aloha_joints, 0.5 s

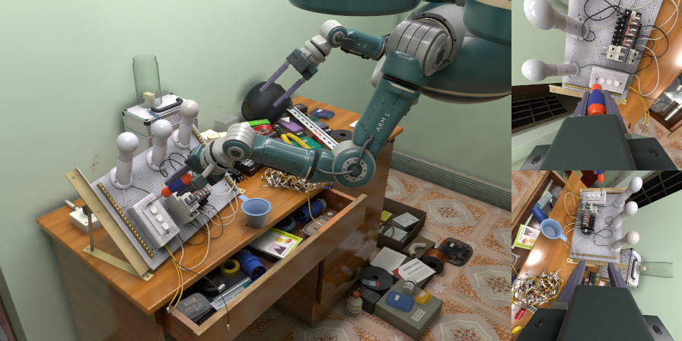R joints 53 8 -57 88 -137 65 128, 439 96 431, 44 57 -69, 75 19 63, 42. L joints 6 22 34 88 -147 61 83, 409 465 333, 72 16 -67, -57 -42 -71, 25. Torso joints 683. Camera -317 1025 909, 56 -65 -51, -75 -66 0
[0.110, 0.383, 0.598, 1.543, -2.573, 1.071, 1.453, 0.32, 0.921, 0.144, -0.989, 1.537, -2.394, 1.126, 2.227, 0.53, 0.683]

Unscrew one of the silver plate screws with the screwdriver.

[0.292, 0.209, 0.847, 1.504, -2.685, 1.202, 2.358, 0.00, 0.920, 0.144, -0.990, 1.533, -2.394, 1.122, 2.224, 0.53, 0.684]
